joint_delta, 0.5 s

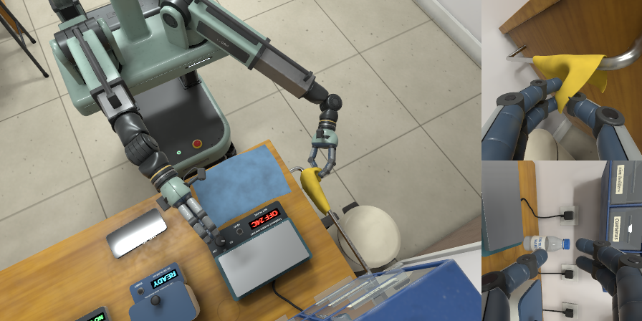R joints -4 102 78 20 -26 -19, 769 -86 977, 96 21 -21, 21 3 98, 32, tips 0 -25 145, 12 24 146, -12 24 146. L joints 34 70 175 83 -71 -45, 697 331 670, 75 -63 -21, -64 -61 -46, 0, tips 0 4 147, 12 -7 148, -12 -5 147. Torso joints 413. Camera 921 -82 1720, -34 17 -92, 47 88 -1

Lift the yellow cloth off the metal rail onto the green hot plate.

R498487492598507550501t500500500i500500500m500500500 L496563486460515360500t500485492i500512495m500510496
